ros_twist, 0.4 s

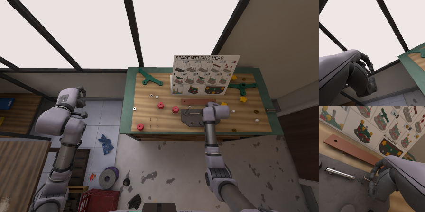R 481 -337 49, -18 1 -98, 95 -27 -18, 0, tips 16 36 109, 22 55 110, 5 45 64, -12 42 57, -28 40 52. L 470 380 311, 33 7 -94, -92 -19 -34, 4, tips 15 -32 108, 22 -60 109, 5 -44 74, -11 -40 66, -27 -38 59. Base. Head 0 69. Camera 216 0 854, 36 0 -93, 0 -100 0

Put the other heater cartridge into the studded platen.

right_twist: {linear: {x: 0.001, y: 0.000, z: -0.014}, angular: {x: 0.00, y: 0.00, z: 0.00}}
right_gripper: {position: 0.000}
right_thumb: {thumb_x: 0.000, thumb_y: 0.000, thumb_z: 0.000}
right_index: {index_x: 0.000, index_y: 0.000, index_z: 0.000}
right_middle: {middle_x: 0.000, middle_y: 0.000, middle_z: 0.000}
right_ring: {ring_x: 0.000, ring_y: 0.000, ring_z: 0.000}
right_little: {little_x: 0.000, little_y: 0.000, little_z: 0.000}
left_twist: {linear: {x: 0.000, y: 0.000, z: 0.000}, angular: {x: 0.00, y: 0.00, z: 0.00}}
left_gripper: {position: 0.004}
left_thumb: {thumb_x: 0.000, thumb_y: 0.000, thumb_z: 0.000}
left_index: {index_x: 0.000, index_y: 0.000, index_z: 0.000}
left_middle: {middle_x: 0.000, middle_y: 0.000, middle_z: 0.000}
left_ring: {ring_x: 0.000, ring_y: 0.000, ring_z: 0.000}
left_little: {little_x: 0.000, little_y: 0.000, little_z: 0.000}
cmd_vel: {linear: {x: 0.000, y: 0.000}, angular: {z: 0.000}}
head: {pan: 0.00, tilt: 0.00}
